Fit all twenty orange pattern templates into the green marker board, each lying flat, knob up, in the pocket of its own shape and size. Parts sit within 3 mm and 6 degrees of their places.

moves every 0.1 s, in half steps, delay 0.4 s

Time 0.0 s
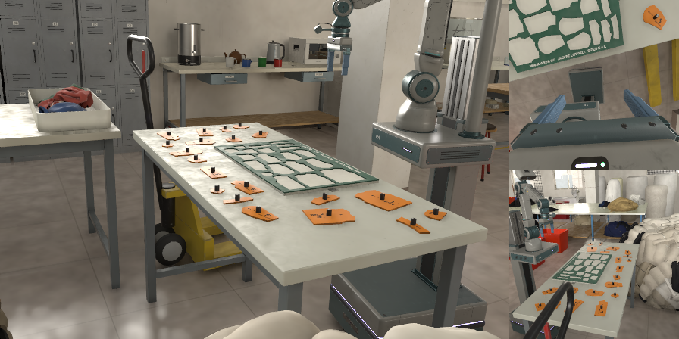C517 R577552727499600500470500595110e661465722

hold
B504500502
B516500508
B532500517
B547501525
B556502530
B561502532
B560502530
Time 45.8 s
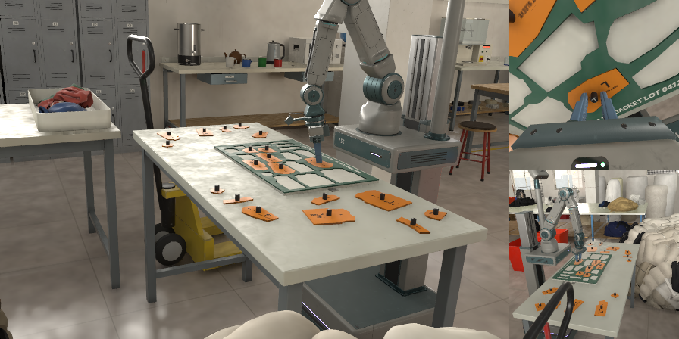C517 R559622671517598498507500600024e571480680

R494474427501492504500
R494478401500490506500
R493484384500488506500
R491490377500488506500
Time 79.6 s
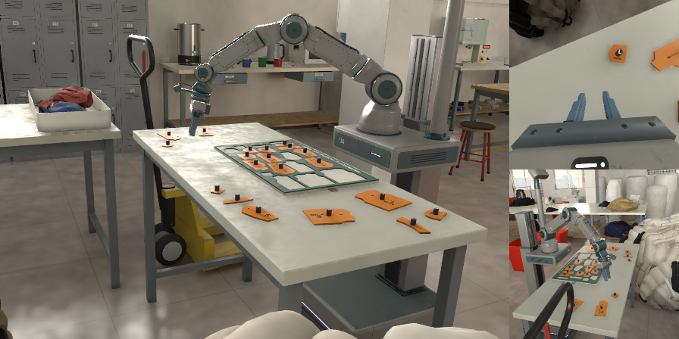C517 R440612711476597496486501599032e532515704

R475518511
R489508503
hold
hold
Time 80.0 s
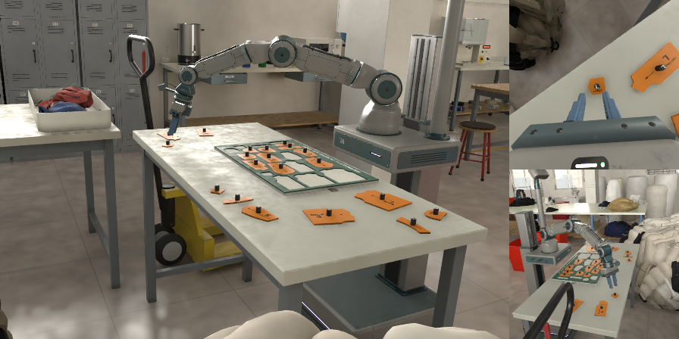C517 R422614720468595503509500600032e524535706

hold
hold
R502512501500502500500
R502522501
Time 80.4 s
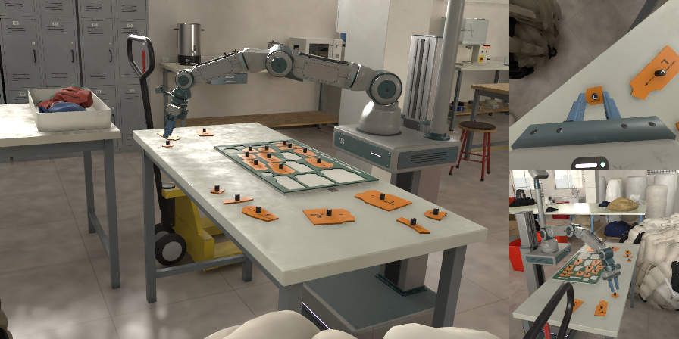C517 R418617721466594504512500599032e523541707

R502530501
R502528501
R502520501
R500510500
hold
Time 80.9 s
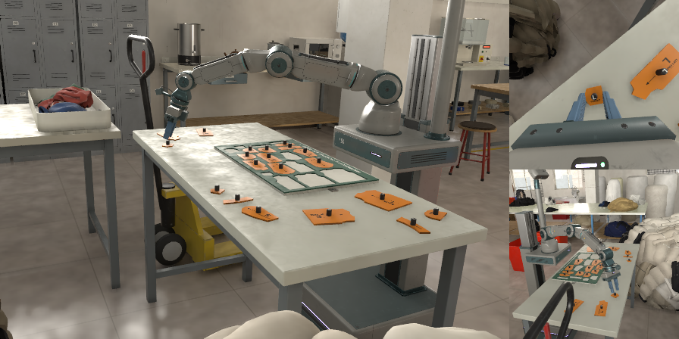C517 R419619721466594505513500599032e523542707

hold
hold
R500500500500500500468
hold
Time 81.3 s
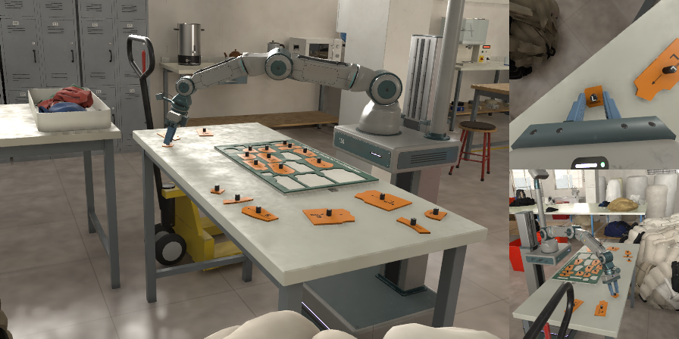C517 R419623721466594505513500599032e522544707

hold
hold
R502492501
R502478501
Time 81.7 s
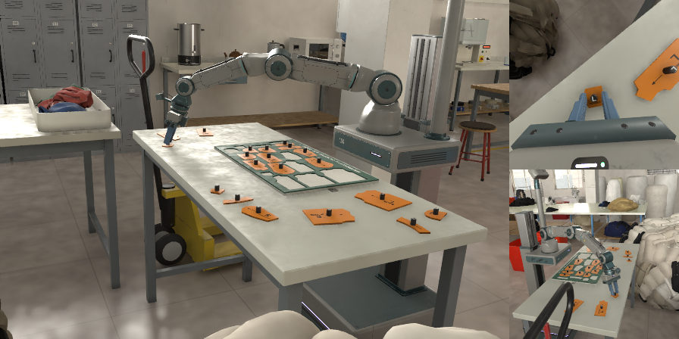C517 R419623721466594505513500599013e522544707

R511462499500498500500
R528452497500494500500
R556450495500488500500
R584454493500484500500
R607464493498480499500
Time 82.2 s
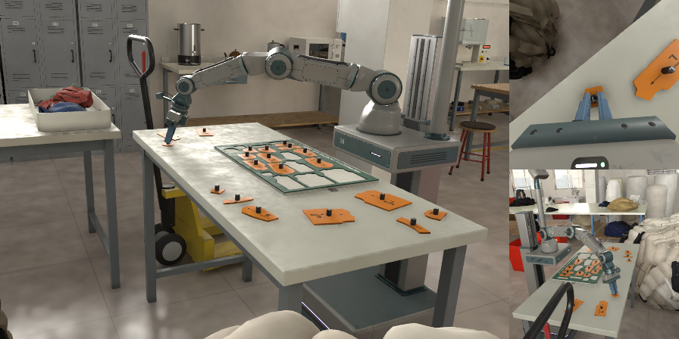C517 R419622721466594505513500599013e523542707

R621480490499478497500
R625492492499476497500
R625500492501476498500
R623502491499476497500
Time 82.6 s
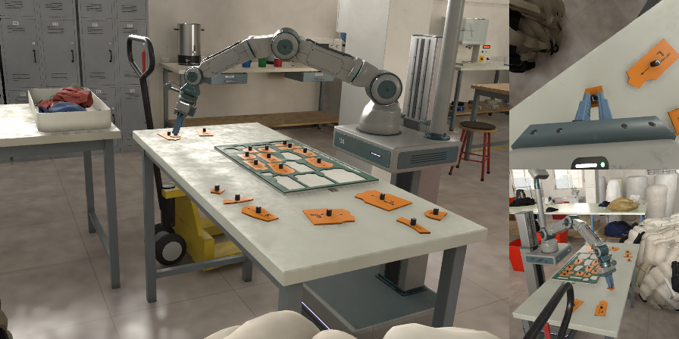C517 R431611720465594502504500600013e532515707

R623506491499476497500
R618508492499476497500
R612510492500478500500
R597512493500482500500
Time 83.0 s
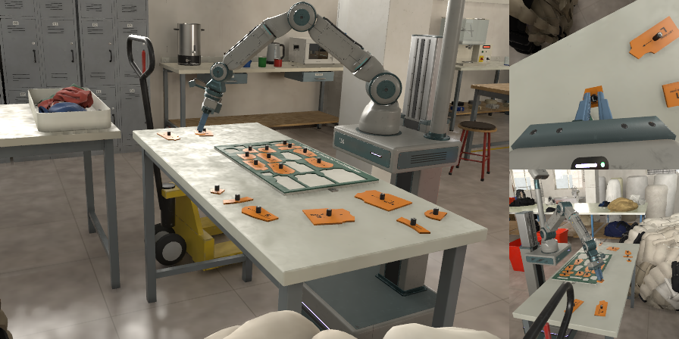C517 R453609719465594497490500600013e542500710

R575520495499486497500
R547528496499490497500
R526534498
R511532499500498500500
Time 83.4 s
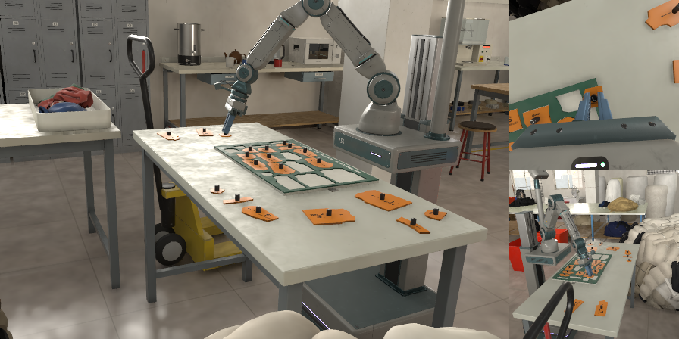C517 R476610717466594491474500597013e554489718

R504526499
R500514500
R500506500
hold
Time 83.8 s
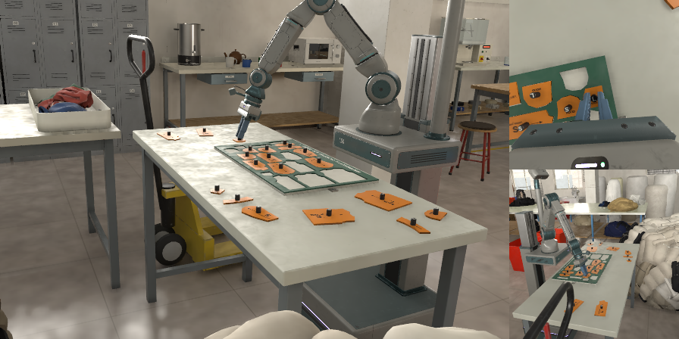C517 R488616716468594489467500594013e557489724

hold
hold
hold
R497502501
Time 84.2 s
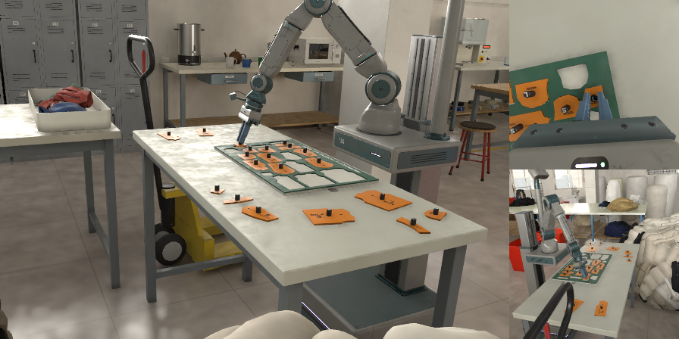C517 R488619716468594489467500594013e555490725

R497506501
R499508502
R500510500
R500508500
R500506500
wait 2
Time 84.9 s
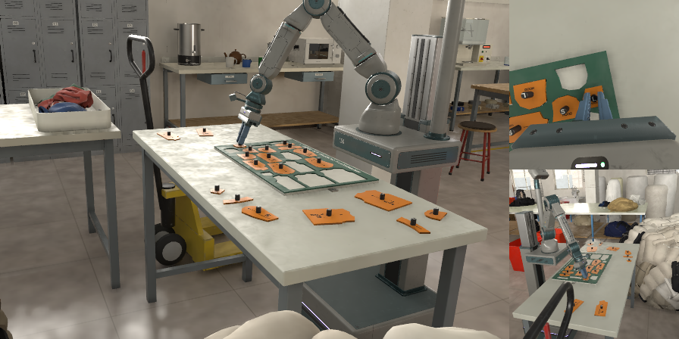C517 R488620717468594489467500594013e555491725

R500502500500500500511
hold
hold
hold
R500492500
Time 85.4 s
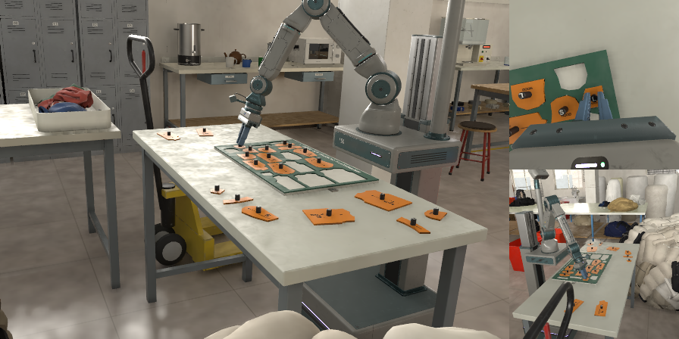C517 R488621717468594489467500594013e554491725

R500476500
R495466509501502498508
R483466526501504496500
R466474552502508494500
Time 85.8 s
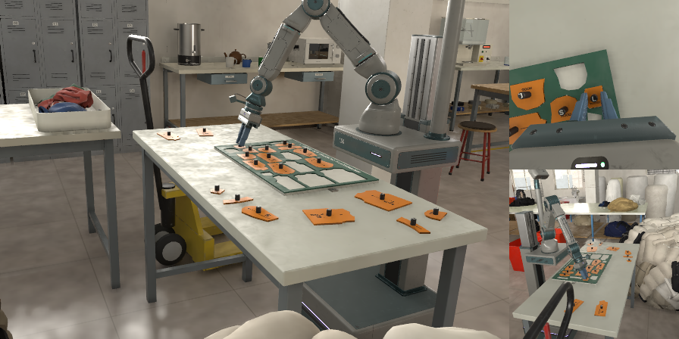C517 R488621717468594489467500594024e554492726

R450478578502512492500e483514493
R440482596504516489500e470528497
R432488606504518489500e460540506
R430492612504520487500e452552518
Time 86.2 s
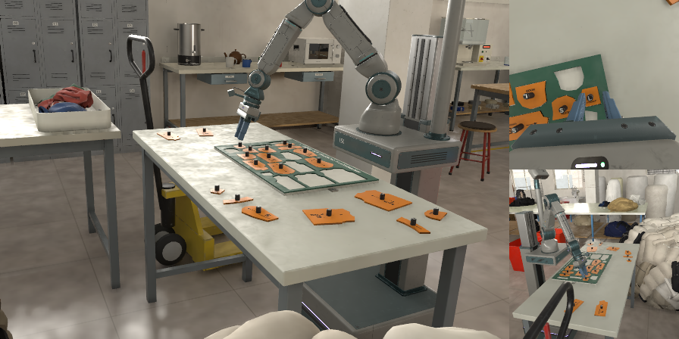C517 R486615720469595490469500595032e556489724

R430498614502520486500e448564523
R430500612502520488500
R430504612502520488500
R432506608504520489500
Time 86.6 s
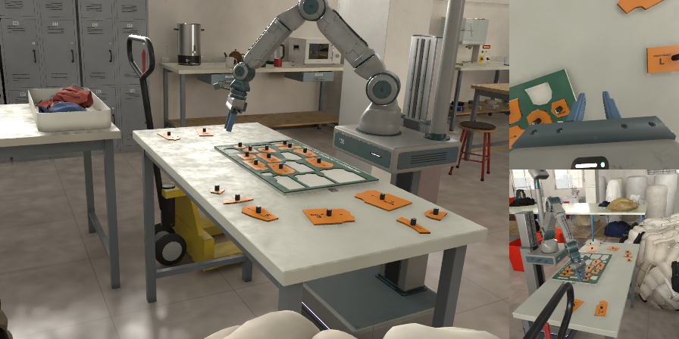C517 R472612743477597495481500598032e549497725

R435508599501518490500
R443512585501514492500
R455516569502512494500
R468520547501508496500
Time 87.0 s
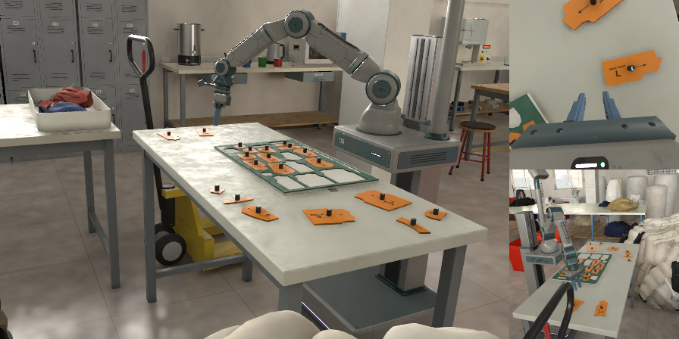C517 R458613765486599499495500600032e538515732

R481516526
R492508512
hold
R498500499
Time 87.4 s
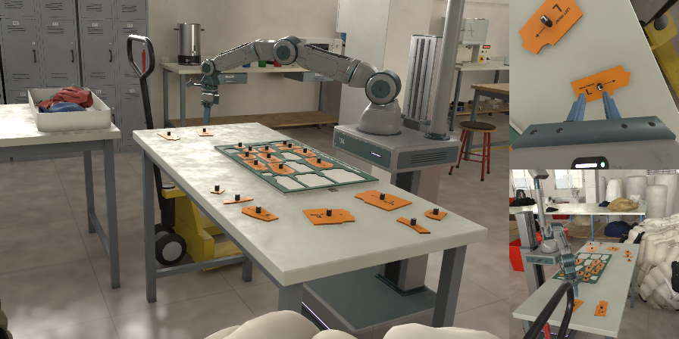C517 R450616778491600500503500600032e532534739

hold
hold
R500510500
R500522500
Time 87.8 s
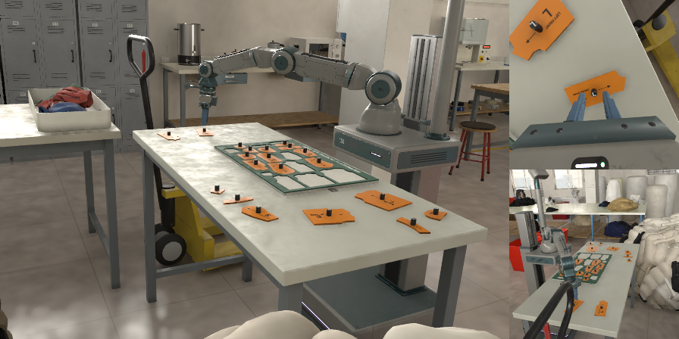C517 R448617781491600500504500600032e531543742

R500532500
R500530500
R502520501
R500510500500500500468
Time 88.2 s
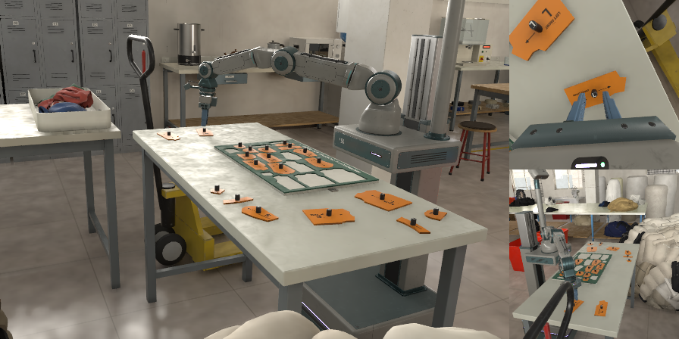C517 R448619781491600500504500600032e530544742

hold
hold
hold
R500498500
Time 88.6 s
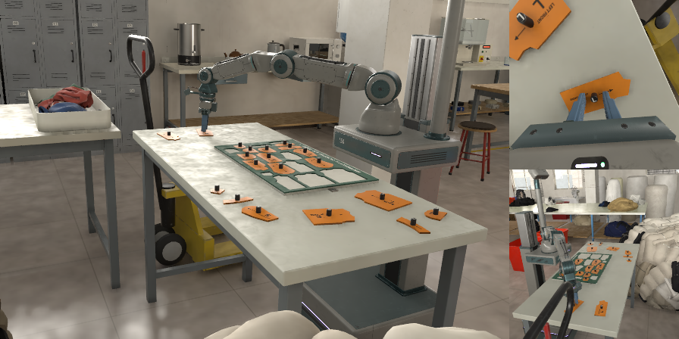C517 R448624781491600500504500600032e530547742

R500484500
R503468497
R514454482
R529452463
R547452437500496500500
